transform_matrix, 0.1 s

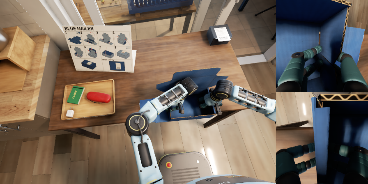R 463 -114 9, 0 1 -100, 3 100 1, 5, tips 19 -11 106, 19 10 107, -19 9 105, -19 -11 106. L 473 113 19, -14 37 -92, 2 93 37, 0, tips 19 8 130, 19 -7 130, -19 -4 128, -19 11 132. Base. Camera 228 236 859, 41 5 -91, -11 -99 -10
right matrix: -1.000 0.027 0.002 0.463 0.027 1.000 0.006 -0.114 -0.001 0.006 -1.000 0.009; gripper: 0.005; thumb: 0.019 -0.011 0.106; index: 0.019 0.010 0.107; middle: -0.019 0.009 0.105; ring: -0.019 -0.011 0.106
left matrix: -0.991 0.019 -0.135 0.473 -0.032 0.929 0.369 0.113 0.133 0.370 -0.920 0.019; gripper: 0.000; thumb: 0.019 0.008 0.130; index: 0.019 -0.007 0.130; middle: -0.019 -0.004 0.128; ring: -0.019 0.011 0.132
base: 0.000 0.000 0.000

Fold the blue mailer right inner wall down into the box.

right matrix: -1.000 0.026 -0.001 0.463 0.026 1.000 0.005 -0.111 0.002 0.005 -1.000 -0.004; thumb: 0.019 -0.010 0.104; index: 0.019 0.012 0.109; middle: -0.019 0.009 0.107; ring: -0.019 -0.006 0.101
left matrix: -0.990 0.023 -0.141 0.473 -0.033 0.923 0.382 0.114 0.139 0.383 -0.913 0.017; thumb: 0.019 -0.005 0.123; index: 0.019 0.000 0.128; middle: -0.019 0.001 0.126; ring: -0.019 0.005 0.130
